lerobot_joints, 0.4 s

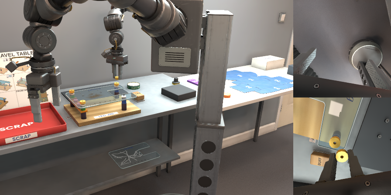R joints 99 35 -119 136 -68 -11 -62, 368 -243 985, 0 0 -100, 93 -36 0, 25. L joints -30 120 17 118 -63 15 134, 396 493 1103, 0 0 -100, 0 -100 0, 110. Torso joints 840. Base. Camera -4 1234 1453, 13 -92 -36, -99 -15 2
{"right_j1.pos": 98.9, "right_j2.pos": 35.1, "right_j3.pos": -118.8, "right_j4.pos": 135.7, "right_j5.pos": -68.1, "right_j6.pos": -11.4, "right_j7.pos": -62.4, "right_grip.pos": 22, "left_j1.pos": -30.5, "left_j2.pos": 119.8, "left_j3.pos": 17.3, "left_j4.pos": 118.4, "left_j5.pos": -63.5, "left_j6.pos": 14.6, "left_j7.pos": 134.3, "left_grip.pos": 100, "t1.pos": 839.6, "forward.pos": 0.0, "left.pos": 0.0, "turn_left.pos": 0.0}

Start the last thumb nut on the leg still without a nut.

{"right_j1.pos": 97.9, "right_j2.pos": 20.5, "right_j3.pos": -115.4, "right_j4.pos": 139.1, "right_j5.pos": -69.2, "right_j6.pos": -11.6, "right_j7.pos": -94.0, "right_grip.pos": 15, "left_j1.pos": -30.5, "left_j2.pos": 119.7, "left_j3.pos": 17.3, "left_j4.pos": 118.4, "left_j5.pos": -63.4, "left_j6.pos": 14.5, "left_j7.pos": 134.1, "left_grip.pos": 100, "t1.pos": 840.1, "forward.pos": -0.1, "left.pos": 0.0, "turn_left.pos": 0.0}
